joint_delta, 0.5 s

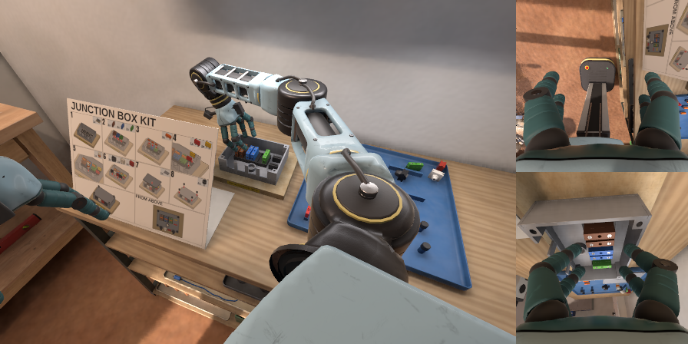R joints 85 61 -88 54 -101 110 -106, 435 -553 96, -43 -11 -90, 14 -99 6, 56, tips 19 -35 131, 19 37 131, -19 34 131, -19 -34 131. L joints 114 6 -89 84 -67 96 -11, 409 -53 266, 0 0 -100, 0 -100 0, 112, tips 19 66 131, 19 -66 131, -19 -66 131, -19 66 131. Torso joints 691. Base. Head -59 45. Camera 97 -72 544, 36 -60 -71, -86 -51 0

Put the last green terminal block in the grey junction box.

R493712526718493469894499t500500500i500498500m500501500r500499500 L500500500500500500499500 B500500500
